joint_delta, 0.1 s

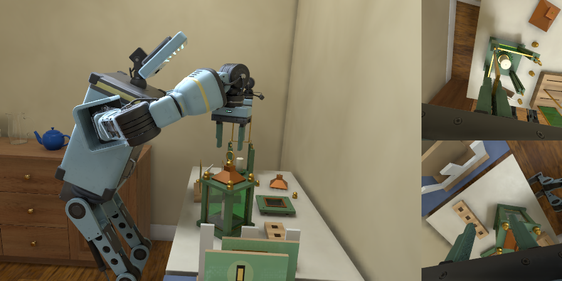R joints 129 61 -80 92 100 -115 145, 476 -399 389, 0 0 -100, -93 36 -1, 56. L joints 129 46 -98 56 -83 101 10, 594 449 329, 0 0 -100, 0 -100 0, 4. Torso joints 447. Base. Camera 439 -1313 622, -2 97 -24, 100 4 5

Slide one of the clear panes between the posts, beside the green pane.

R500500500501500500500500 L497507501511498492499496 B500500500
